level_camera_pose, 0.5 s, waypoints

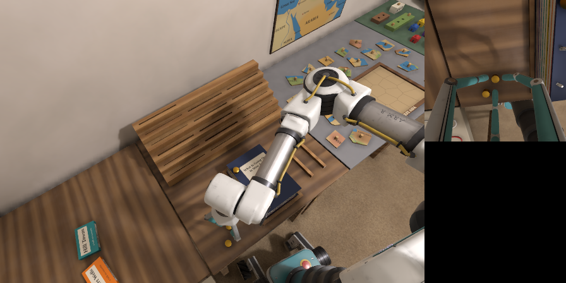R -15 808 189, 1 100 0, 100 -1 -8, 38, tips 0 -25 200, 22 13 200, -22 12 200. Base. Camera 1607, -7 84 54, 100 9 0
R496702297501600500600499492038t500500500i500500500m500500500 B500500500

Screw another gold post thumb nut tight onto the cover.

R496708297500600500600500492037i499500500
